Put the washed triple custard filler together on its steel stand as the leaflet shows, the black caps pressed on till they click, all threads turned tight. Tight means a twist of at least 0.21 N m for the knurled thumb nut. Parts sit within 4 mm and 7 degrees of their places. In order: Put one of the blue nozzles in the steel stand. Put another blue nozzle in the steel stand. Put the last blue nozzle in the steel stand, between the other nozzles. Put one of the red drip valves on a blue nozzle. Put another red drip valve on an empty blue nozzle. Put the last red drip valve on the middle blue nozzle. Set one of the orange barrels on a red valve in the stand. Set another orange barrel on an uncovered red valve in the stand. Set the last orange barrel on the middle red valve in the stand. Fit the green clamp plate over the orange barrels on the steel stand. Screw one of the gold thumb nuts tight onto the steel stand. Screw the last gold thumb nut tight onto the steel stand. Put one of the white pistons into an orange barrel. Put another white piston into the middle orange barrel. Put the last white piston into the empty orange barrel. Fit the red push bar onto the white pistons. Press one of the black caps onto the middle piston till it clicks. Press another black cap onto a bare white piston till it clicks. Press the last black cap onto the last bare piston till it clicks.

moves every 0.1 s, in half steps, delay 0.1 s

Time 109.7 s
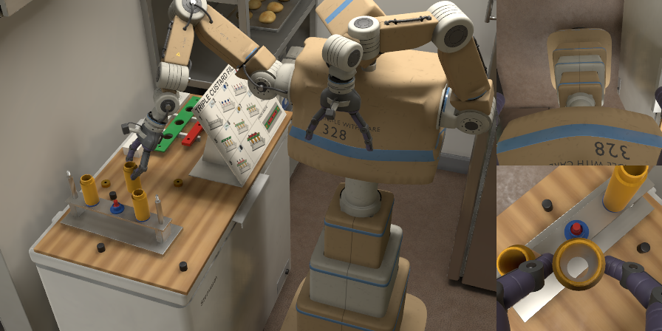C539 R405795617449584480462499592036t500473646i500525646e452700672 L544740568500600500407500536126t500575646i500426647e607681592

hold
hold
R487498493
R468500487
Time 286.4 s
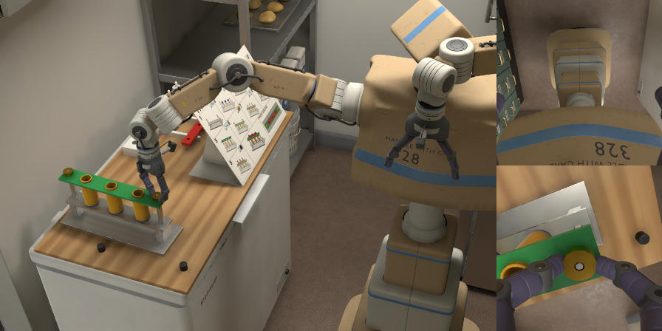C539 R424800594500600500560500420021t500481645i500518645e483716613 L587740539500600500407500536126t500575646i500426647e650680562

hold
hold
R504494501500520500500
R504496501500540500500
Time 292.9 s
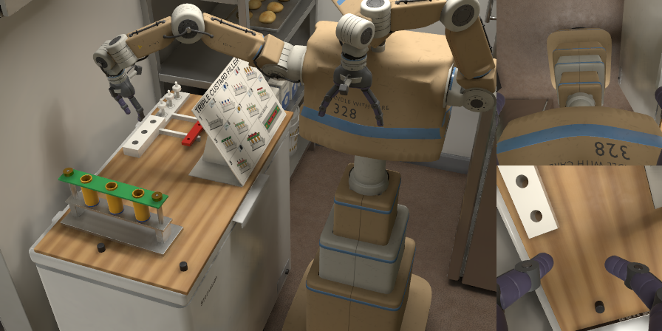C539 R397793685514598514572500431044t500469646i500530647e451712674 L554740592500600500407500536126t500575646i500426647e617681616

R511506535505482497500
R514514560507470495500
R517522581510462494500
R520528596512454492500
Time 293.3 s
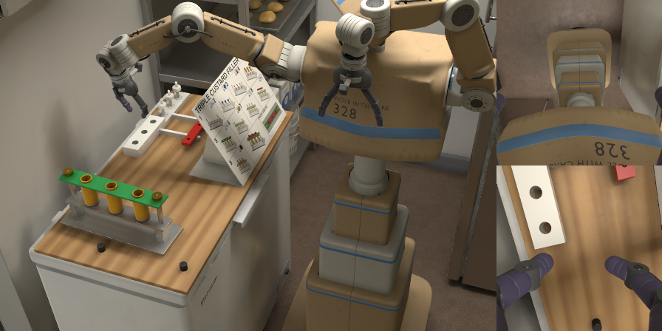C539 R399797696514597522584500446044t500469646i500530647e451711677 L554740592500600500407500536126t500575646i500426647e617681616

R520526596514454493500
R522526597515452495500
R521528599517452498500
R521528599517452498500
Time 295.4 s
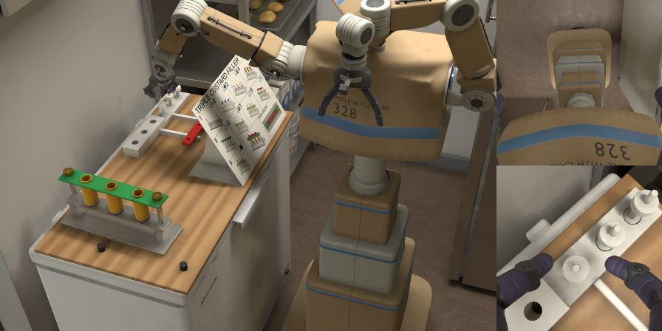C539 R409820753479584550592500539045t500469646i500530647e450717693 L554740592500600500407500536126t500575646i500426647e617681616

R502538500
R504532501
R504526501
R504514501
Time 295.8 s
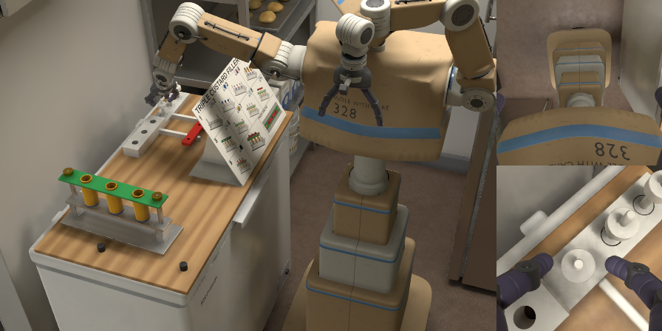C539 R409828752479584550592500539045t500469646i500530647e448723695 L554740592500600500407500536126t500575646i500426647e617681616

hold
hold
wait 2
R502496500
R500496502
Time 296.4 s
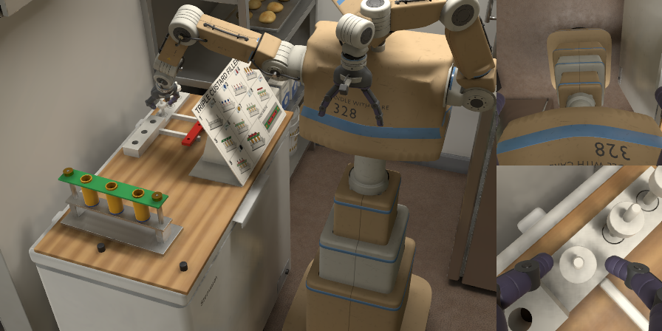C539 R409829752479584550592500539045t500469646i500530647e448724695 L554740592500600500407500536126t500575646i500426647e617681616

R498498502
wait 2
R504496501
hold
R506496499
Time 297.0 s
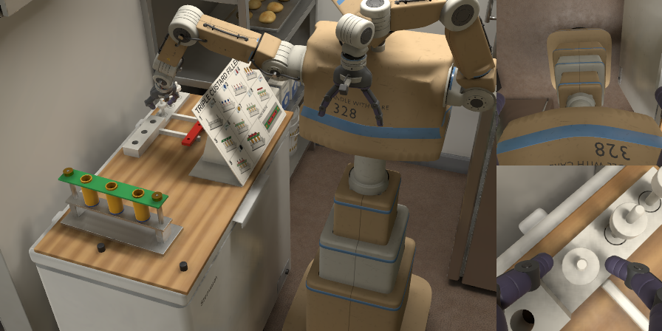C539 R408829752479584551592500539045t500469646i500530647e448724695 L554740592500600500407500536126t500575646i500426647e617681616

R509496498
hold
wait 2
Rt500505500i500495500
hold
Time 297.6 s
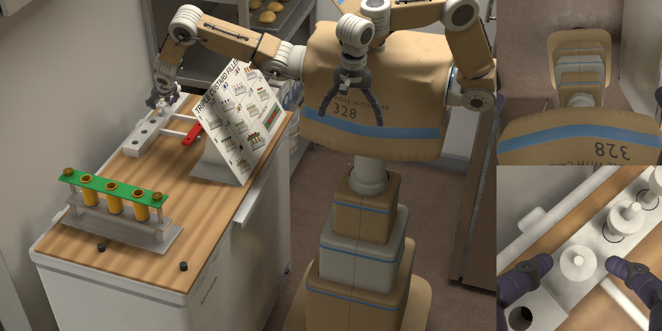C539 R409829752479584550592500539043t500470646i500530647e448723695 L554740592500600500407500536126t500575646i500426647e617681616

Rt500505500i500495500
Rt500505500i500495500
Rt500505500i500495500
Rt500505500i500495500
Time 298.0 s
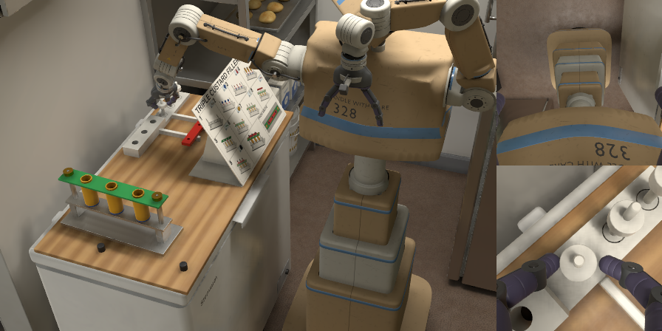C539 R409829752479584550592500539030t500477646i500524647e448723695 L554740592500600500407500536126t500575646i500426647e617681616

Rt500502500i500495500
Rt500504499i500493498
Rt500509497i500486495
Rt500514495i500480492
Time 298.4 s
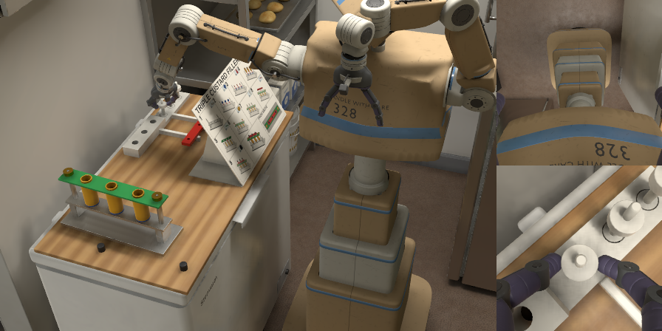C539 R409829752479584550592500539027t500478646i500521647e448723695 L554740592500600500407500536126t500575646i500426647e617681616

Ri500481493
Rt500515495i500481493
hold
Rt500514495
hold
R502486500
R502468500
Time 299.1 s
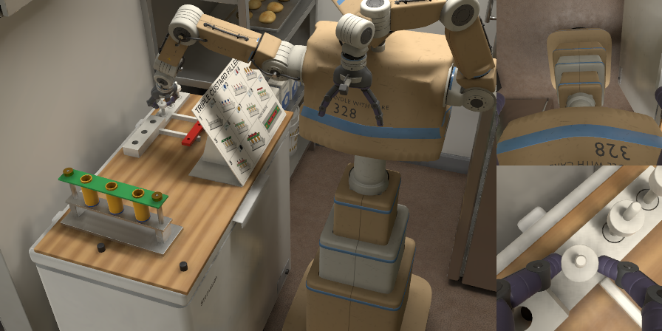C539 R409829752479584551592500539026t500479646i500521646e448723695 L554740592500600500407500536126t500575646i500426647e617681616

R501452496
R495442487500496500500
R481442467500488500500e510464472
R466452441500480500500e508470465
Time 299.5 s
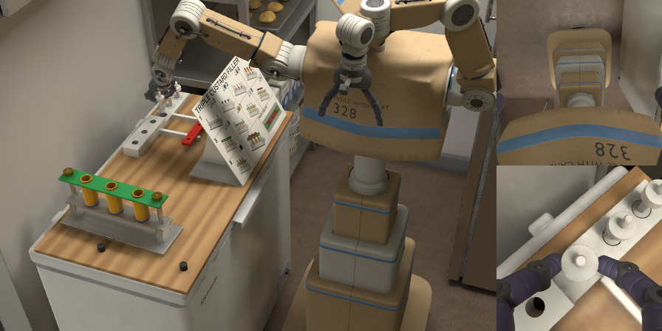C539 R407818749477584550591500542026t500479646i500521646e451715691 L554740592500600500407500536126t500575646i500426647e617681616

R453460422500474500500e506476462
R447464413500472500500
R448466411498470500500
R450468411498470500500
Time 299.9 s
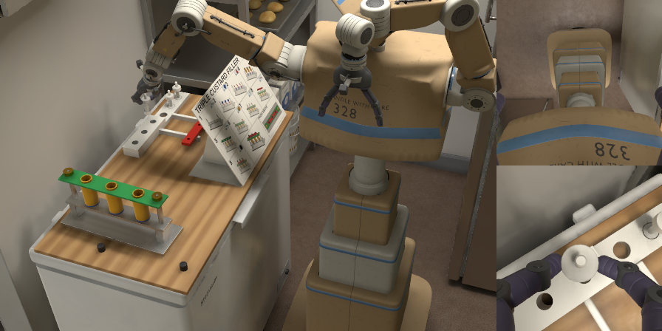C539 R396811731468584544580500559026t500479646i500521646e453709683 L554740592500600500407500536126t500575646i500426647e617681616

R454468412500470500500
R454468408500468500500
R455466406500468502500
R457466407498468502500
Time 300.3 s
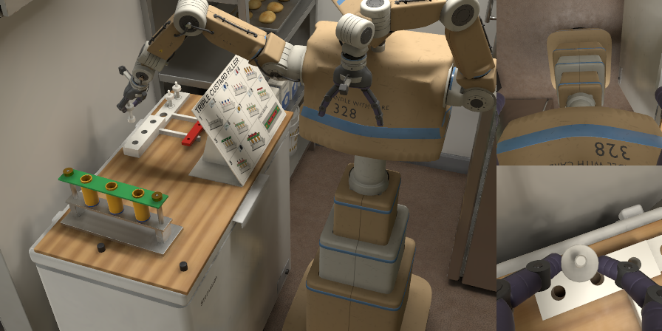C539 R385805711459584536565500576026t500479646i500521646e454706676 L554740592500600500407500536126t500575646i500426647e617681616

R461466408498468500500
R461466406500468500500e506496464
R464464404500466500500
R467464405500466502500e503498488
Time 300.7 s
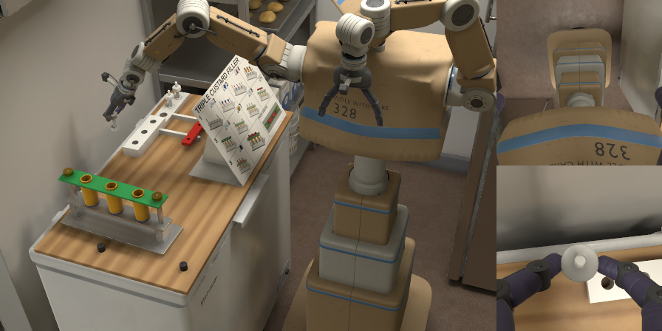C539 R376799691452584526546499589026t500479646i500521646e456704669 L554740592500600500407500536126t500575646i500426647e617680616

R468464401498466502500e500498508
R471464406498466500500e495504511
R474464404500466500500e495506505
R478464403500466502500e495508495
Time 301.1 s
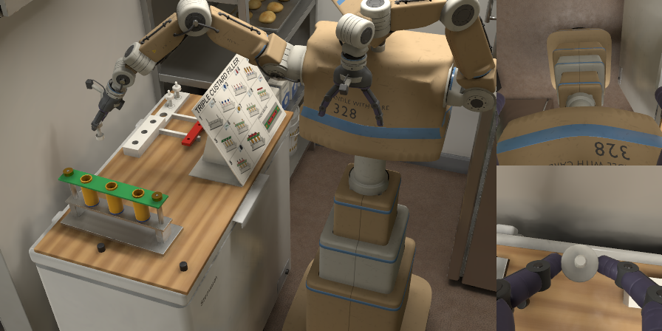C539 R369792670447584513523499597026t500479646i500521646e456704670 L554740592500600500407500536126t500575646i500426647e617680616

R481464400498466502500e494510489
R485462399498464500500e493514484
R487462399500464500500
R491462402500464502500
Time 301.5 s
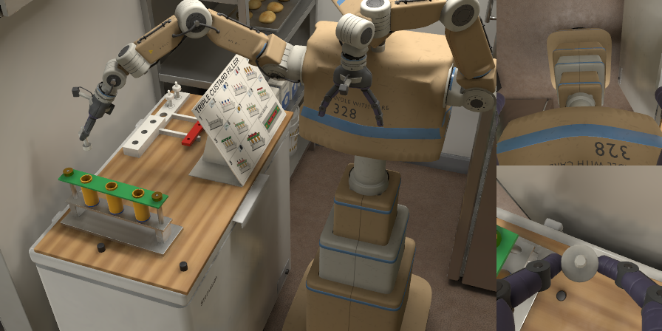C539 R365785649446584499498500600026t500479646i500521646e456705666 L554740592500600500407500536126t500575646i500426647e617681616

R493462398498464502500
R497460399498464502500
R500470406500466500500
R501484412500468500500
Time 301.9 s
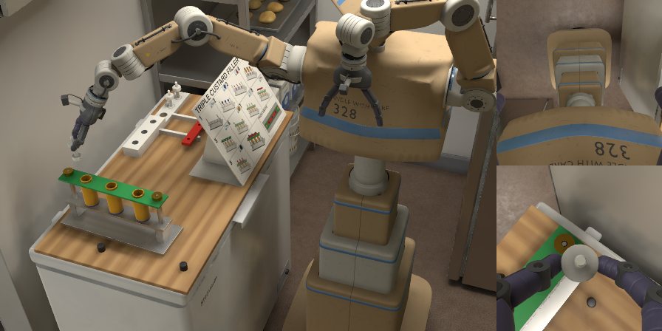C539 R364778627448584485473500596026t500479646i500521646e456708659 L554740592500600500407500536126t500575646i500426647e617681616

R502504433498476502500
R502520464498486502500
R503520484498492500500
R503510497
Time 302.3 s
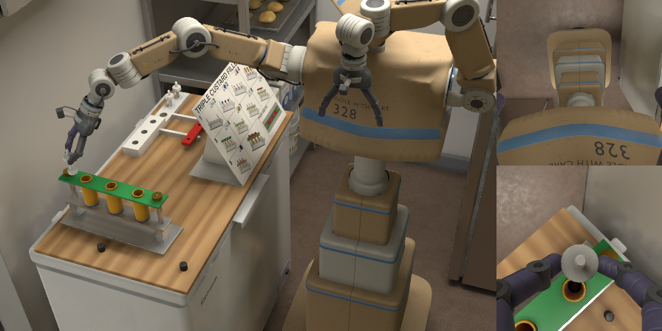C539 R363782617450584479461500592026t500479646i500521646e454713655 L554740592500600500407500536126t500575646i500426647e617681616

hold
R505496503500500502500
hold
hold
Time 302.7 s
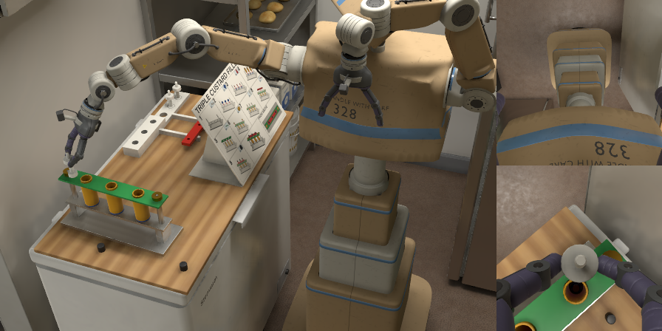C539 R364782617450584478461500592026t500479646i500521646e454713656 L554740592500600500407500536126t500575646i500426647e617681616

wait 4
R505494503
hold
R506496501
hold
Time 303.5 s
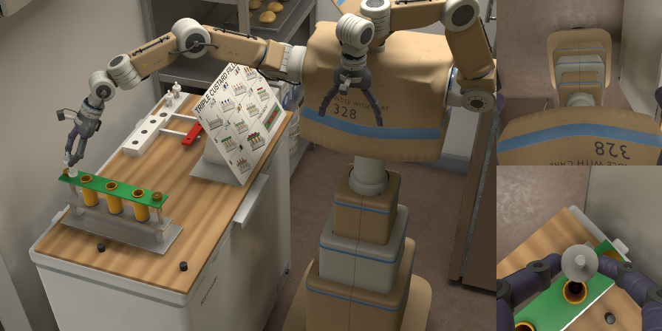C539 R364782617450584478461500592026t500479646i500521646e454713656 L554740592500600500407500536126t500575646i500426647e617681616

R506496501
R515498505
R525502509
R534506514
R536510512502500500500e504482517
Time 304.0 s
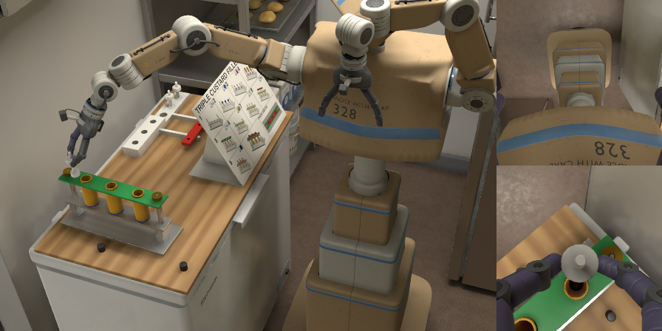C539 R366783618449583478461500592026t500479646i500521646e456709658 L554740592500600500407500536126t500575646i500426647e617681616

R529512508e499494516
R519512506502500500500e496502509
R511508505
hold
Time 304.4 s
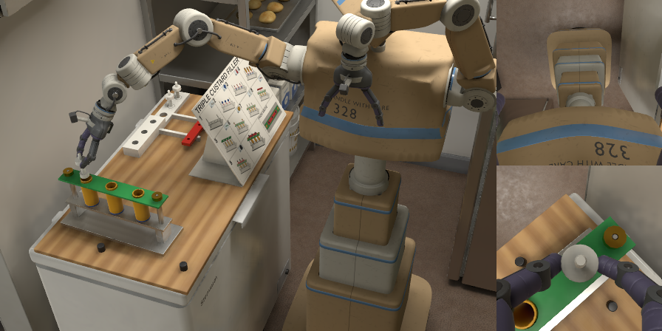C539 R371786619449583479461499592026t500479646i500521646e456707661 L554740592500600500407500536126t500575646i500426647e617680616

hold
hold
R504502501
R504512501
R502524502e485524505
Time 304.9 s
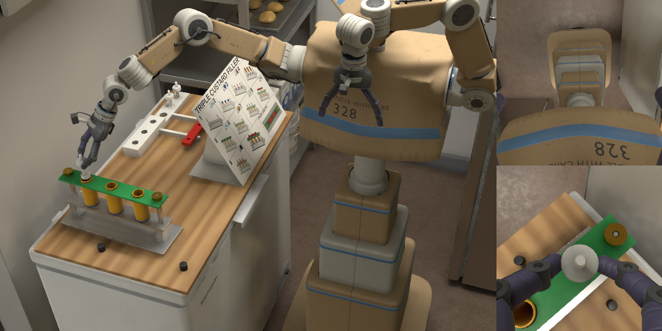C539 R371787619449584479461499592026t500479646i500521646e455708660 L554740592500600500407500536126t500575646i500426647e617680616

R502530502
R503536503
R506536501
R506534501
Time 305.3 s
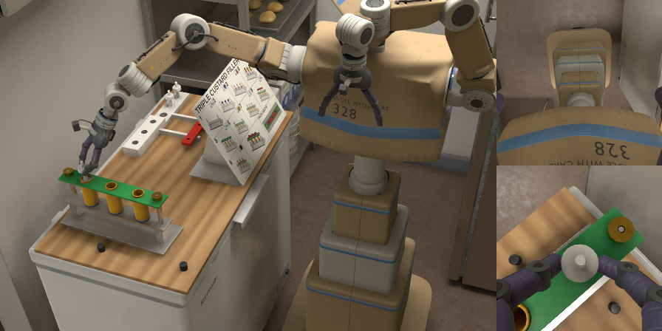C539 R371795619449584479461499592026t500479646i500521646e453713661 L554740592500600500407500536126t500575646i500426647e617681616

R504528501
R504516501
hold
hold
